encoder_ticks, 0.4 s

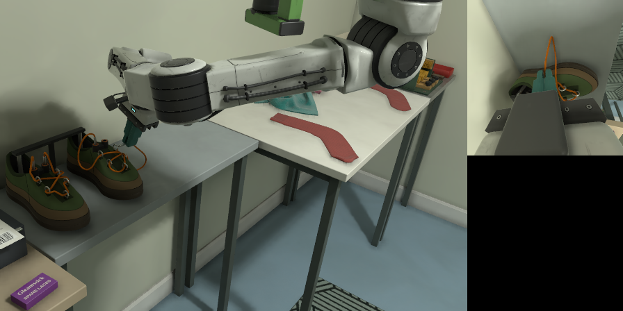R joints -79 80 99 91 -67 -65 56, 812 277 103, 32 12 -94, -90 -27 -34, 5. Torso joints 449. Camera -203 718 664, 70 -54 -47, -56 -82 10
1144,2956,3175,3088,1282,1308,2684,5,449

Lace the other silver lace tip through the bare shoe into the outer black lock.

1131,2954,3174,3074,1275,1315,2713,0,449
